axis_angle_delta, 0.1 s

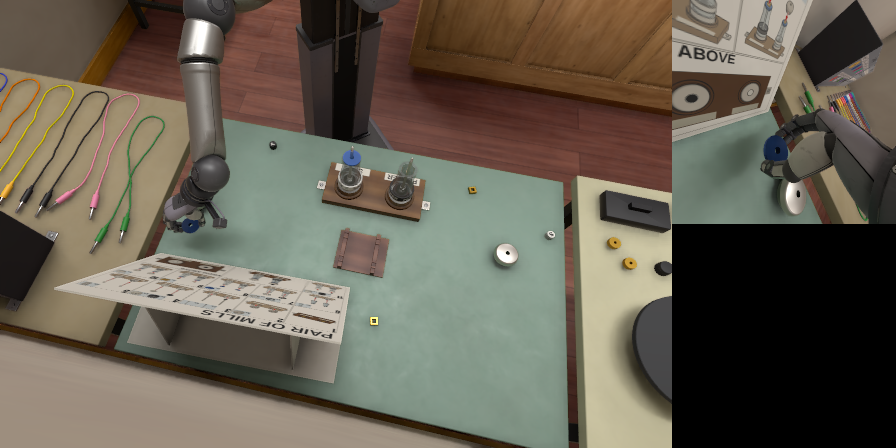R 375 -640 61, 0 0 -100, -27 -96 0, 34, tips 13 14 105, 20 61 105, 5 61 105, -8 31 51. Base. Camera 849 -522 897, -36 20 -91, 46 89 2

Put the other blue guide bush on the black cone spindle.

position: 2.4 5.4 3.9; rotation: -0.05 0.01 1.00 9.6; gripper: 1.9; thumb: 0.1 1.0 -0.2; index: 0.0 -0.4 -0.1; middle: 0.0 -0.5 -0.2; ring: 0.0 0.0 0.0
